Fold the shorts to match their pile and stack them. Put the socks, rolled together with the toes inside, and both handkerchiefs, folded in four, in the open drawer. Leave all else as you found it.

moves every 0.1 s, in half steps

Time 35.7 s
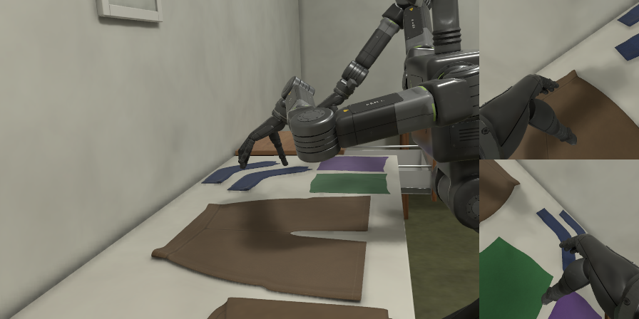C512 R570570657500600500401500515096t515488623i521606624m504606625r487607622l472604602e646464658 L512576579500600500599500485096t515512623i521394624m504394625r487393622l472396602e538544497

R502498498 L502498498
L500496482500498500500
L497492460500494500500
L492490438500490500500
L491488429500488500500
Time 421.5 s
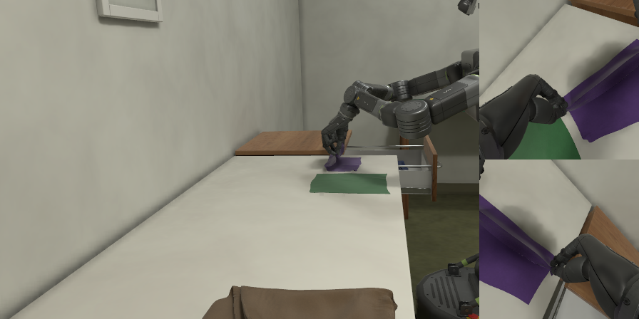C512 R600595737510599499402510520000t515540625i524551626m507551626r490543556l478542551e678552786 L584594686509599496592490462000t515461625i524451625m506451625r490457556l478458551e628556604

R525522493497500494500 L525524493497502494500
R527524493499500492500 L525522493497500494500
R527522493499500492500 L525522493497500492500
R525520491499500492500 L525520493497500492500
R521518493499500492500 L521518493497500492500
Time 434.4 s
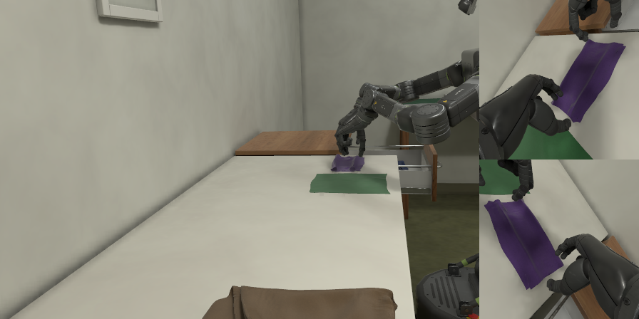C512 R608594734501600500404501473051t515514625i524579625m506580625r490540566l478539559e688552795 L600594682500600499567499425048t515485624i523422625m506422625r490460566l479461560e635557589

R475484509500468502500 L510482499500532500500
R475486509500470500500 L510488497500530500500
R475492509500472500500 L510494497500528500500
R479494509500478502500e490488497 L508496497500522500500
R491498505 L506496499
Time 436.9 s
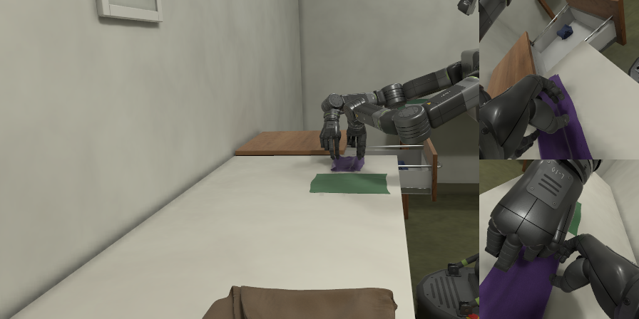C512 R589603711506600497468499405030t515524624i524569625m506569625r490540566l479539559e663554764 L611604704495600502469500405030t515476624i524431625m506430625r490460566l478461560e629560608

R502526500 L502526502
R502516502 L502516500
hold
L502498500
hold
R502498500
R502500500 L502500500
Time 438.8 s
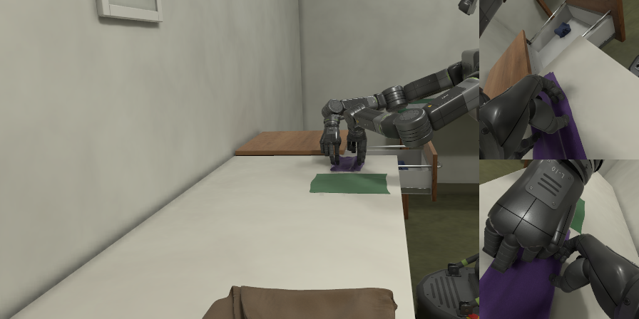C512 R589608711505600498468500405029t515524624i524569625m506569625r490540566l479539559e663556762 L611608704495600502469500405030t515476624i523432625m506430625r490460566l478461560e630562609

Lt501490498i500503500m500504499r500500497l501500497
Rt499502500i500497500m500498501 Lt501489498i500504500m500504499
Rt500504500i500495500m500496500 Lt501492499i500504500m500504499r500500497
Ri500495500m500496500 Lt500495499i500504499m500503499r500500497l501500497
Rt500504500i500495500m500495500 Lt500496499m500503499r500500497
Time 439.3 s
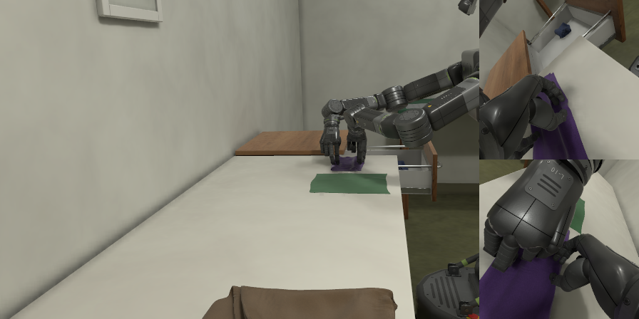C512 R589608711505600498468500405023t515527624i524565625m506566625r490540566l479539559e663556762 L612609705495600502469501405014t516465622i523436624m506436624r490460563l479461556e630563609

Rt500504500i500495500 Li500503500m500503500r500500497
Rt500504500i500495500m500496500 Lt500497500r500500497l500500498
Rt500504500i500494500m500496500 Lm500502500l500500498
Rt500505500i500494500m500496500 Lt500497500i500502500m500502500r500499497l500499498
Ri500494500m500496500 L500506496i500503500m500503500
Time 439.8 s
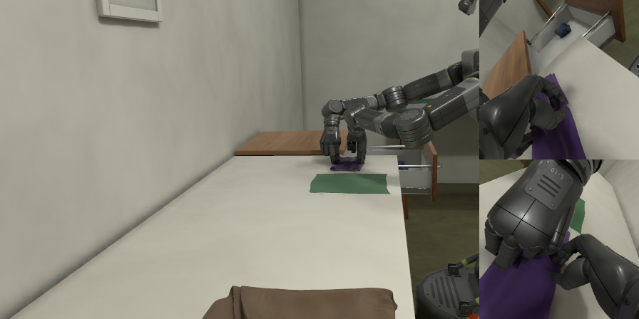C512 R589608711505600498468500405014t516530625i524558626m506560625r490540566l479539559e663556762 L612609705495600502469501405008t516462622i523439624m506438624r491460558l479461553e630563609

Rt499506499i500493499m500495500 Lt500497499l500499499
Rt499506499i500493499 Lt500496499i500503500m500503499r499499499l500499499
Rt499505500i500494499m500495500 Lm500503499
Rt500504500i500495499m500496500 Li500501500r499499499l500499499
Rt500505500i499495499m500496500 Lt500498500i500501500r500499499
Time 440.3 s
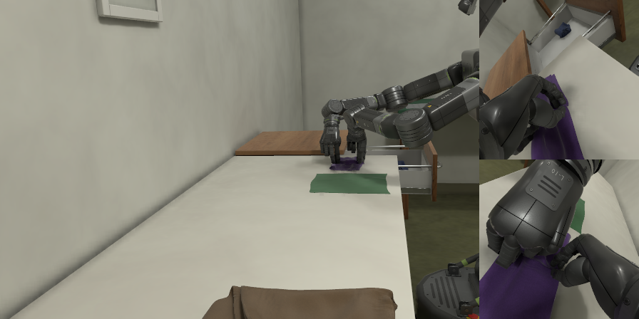C512 R589608711505600498468500405001t515535625i525550625m506554625r490540566l479539559e663556762 L611609705495600502469501405000t516458621i523443624m506442623r490459557l479459551e630563609

Rt500506500m500495500 Lm500501500r500498499
Rt500502500m500495500 Lm500502500
Rm500494500 Lt500498499i500501500
Rt500508498m500498499 Lt500497499
Rt500513496i498495498m500497497r500500498l500500499 Li500502500
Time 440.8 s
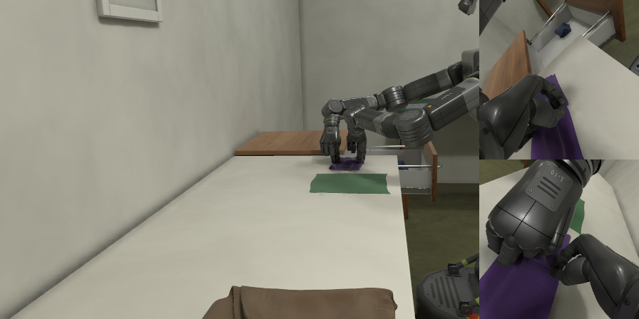C512 R589608711505600498468499405000t515535626i524549625m506550626r490540566l479539559e663556762 L611609705495600502469501405000t516458622i523444624m506443623r490457556l478459551e630563609

R504504503t501518494i497493497m499495496r500500497l500500497
hold
Rt501516495r500500497 Lm500502500
R502504502i498492497r500500497l501501497
hold
R502506502r500500497
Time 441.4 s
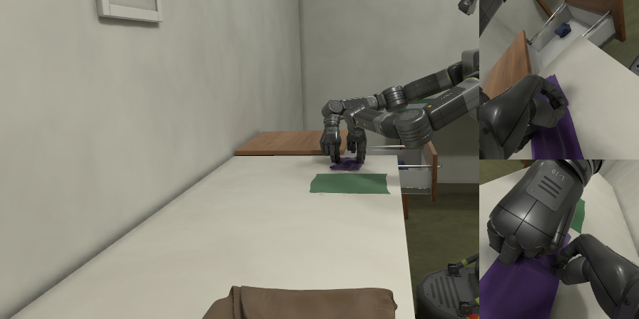C512 R589608711505600498468500405000t515538625i524550626m506551625r490540562l479540555e663556762 L611609705495600502469501405000t516458622i523445624m506444624r490457556l478459551e630563609

Rr500500497l500500498 Lt501496499
R502504502l500500498
Rr500501497l500500498
Rl500501498 Li499502500m499502499
hold
Rr499501499
Rl500501499
R502506502r499502499 Li500502499
L502504498
Lt501495499
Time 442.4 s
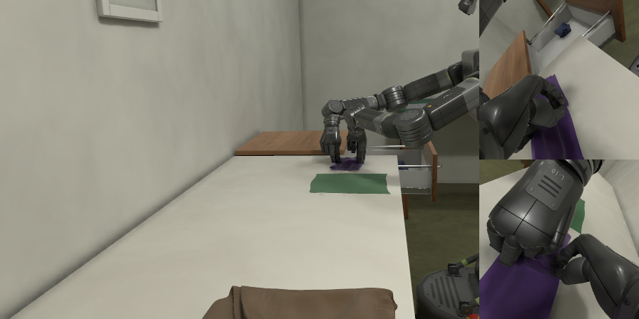C512 R589608711505600498468500405000t515538625i525550626m506551625r490542556l478542551e663556762 L611609705495600502469501405000t516458622i523445624m506444624r490457556l478459551e630563609

hold
hold
R502498502 L501496496m500503499
R504490501 L501488496
R504480501500498498500 L502478498500502502500i500503499
R504472501 L502470500
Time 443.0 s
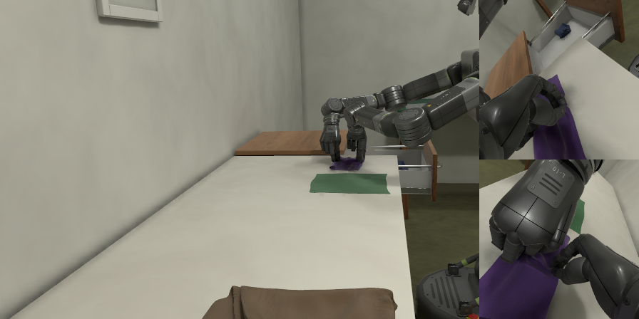C512 R589606712506600498469500405000t515539625i525550626m506551625r490543556l478542550e663555763 L611606704494600502468500405000t516457622i523444624m506445623r490457556l478459551e630562609

R502468500 L502466500
R502468500 L502468500t500495498
R502470500 L502468500
R502470502 L502470500
R502472502 L502474500
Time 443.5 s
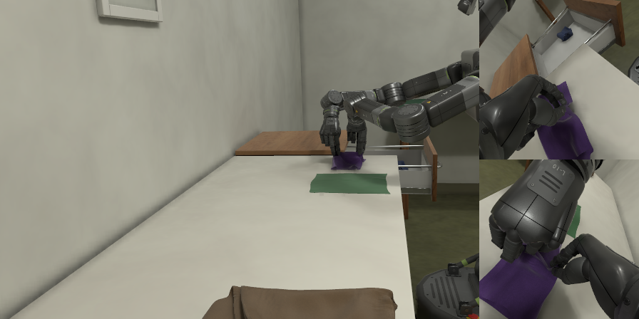C512 R589598712506600498469500405000t515539625i525550626m506551626r490543556l478542550e663552764 L611598704494600502468500405000t516457622i524445624m506445623r490457556l478459551e628558608

R502476500 L502478500
L502486502
R502494500
hold
hold
R504482500 L502484500
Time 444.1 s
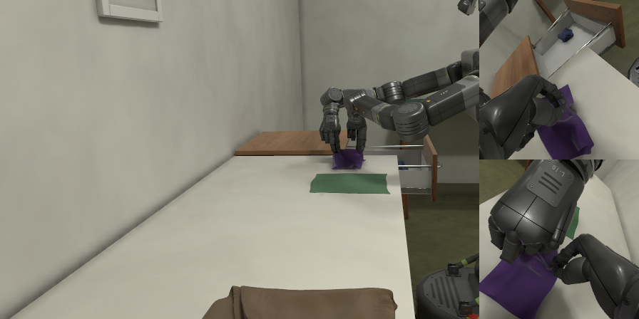C512 R589596712506600498469500405000t515539625i525550626m506551626r490543556l478542550e663551764 L611596704494600502468500405000t516457622i524445624m506445623r490457556l478459551e628557609

R504466500 L502468500500498500500
R504454500 L502454500
R504452498 L504452500
R506450497500500502500 L506450499498498500500
R507450495e497472508 L508452497
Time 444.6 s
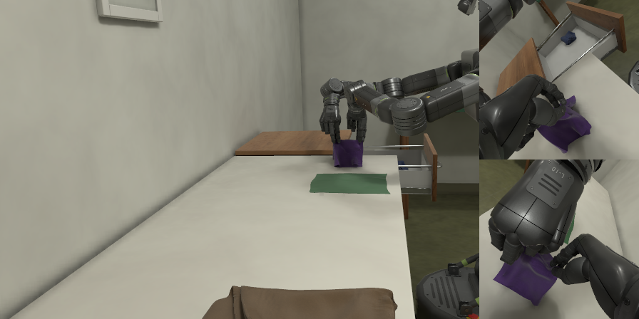C512 R590586711506600498469500405000t515539625i525550626m506551626r490543556l478542550e662547766 L612586704494600501469500405000t516457622i524445624m506445623r490457556l478459551e626553609

R515452490500498500500 L515452492500498500500
R522452483 L522454485
R527458476500498500500 L528458478500498500500e499478476
R529464476500498500500 L532464478500496500500
R531470476 L532470478
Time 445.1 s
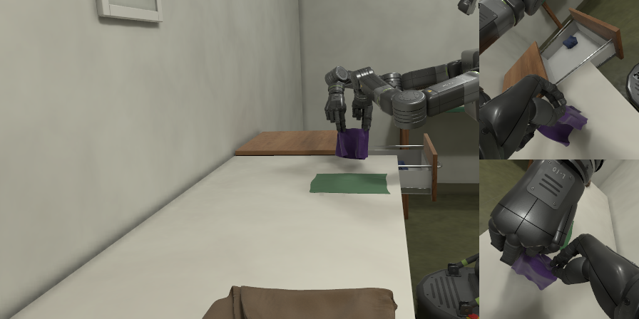C512 R595574707505600498471500404000t515539625i525550626m506551626r490543556l478542550e662542769 L617575700494600502472500404000t516457622i524445624m506445623r490457556l478459551e626547604

R530476478500498500500 L528476480
R518484486 L517484488
L507494495
L502498500
R502500502
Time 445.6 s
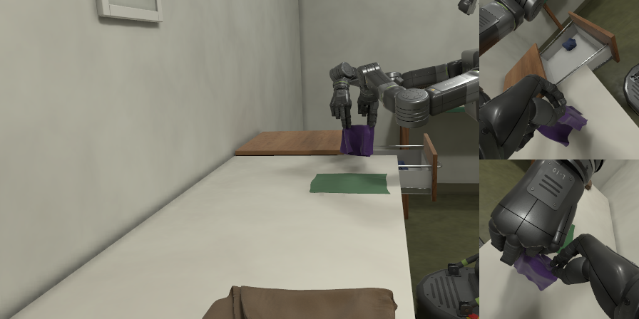C512 R599571704505600498472500404000t515539625i525550626m506551626r490543556l478542550e663541770 L621572697494600501472500404000t516457622i524445624m506445623r490457556l478459551e626546602

hold
hold
hold
hold
hold
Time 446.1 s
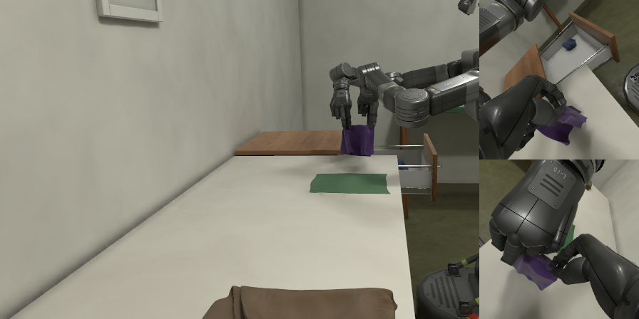C512 R599572704505600498472500404000t515539625i525550626m506551626r490543556l478542550e663541770 L621572697494600501472500404000t516457622i524445624m506445623r490457556l478459551e626546602

hold
hold
hold
hold
hold
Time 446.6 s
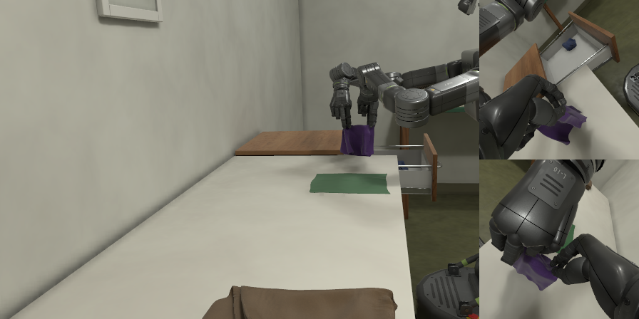C512 R599572704505600498472500404000t515539625i525550626m506551626r490543556l478542550e663541770 L621572697494600501472500404000t516457622i524445624m506445623r490457556l478459551e626546602

hold
hold
hold
hold
hold
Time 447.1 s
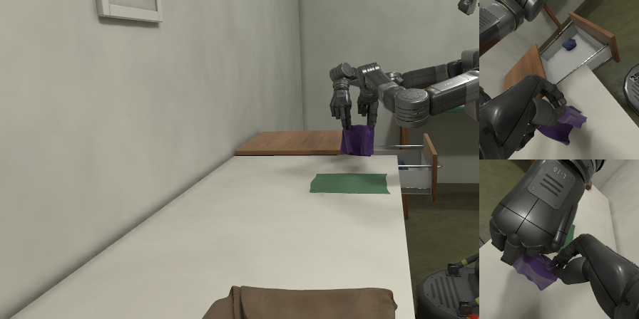C512 R599572704505600498472500404000t515539625i525550626m506551626r490543556l478542550e663541770 L621572697494600501472500404000t516457622i524445624m506445623r490457556l478459551e626546602

hold
hold
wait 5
B498497500
B491488500
B481476500
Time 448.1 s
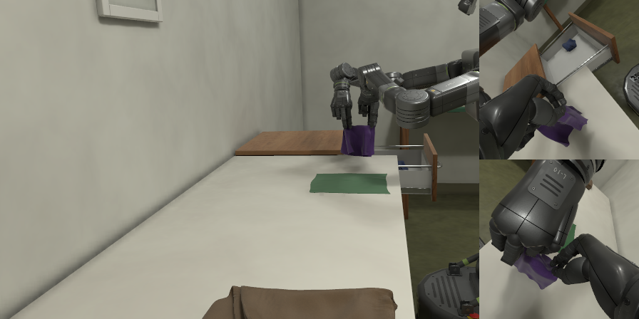C512 R601572705506600499472501404000t515539625i525550626m506551626r490543556l478542550e665541771 L622572698495600502472500404000t516457622i524445624m506445623r490457556l478459551e628546603

B473466500
B469461500
B472464500
B480475500
B491488500
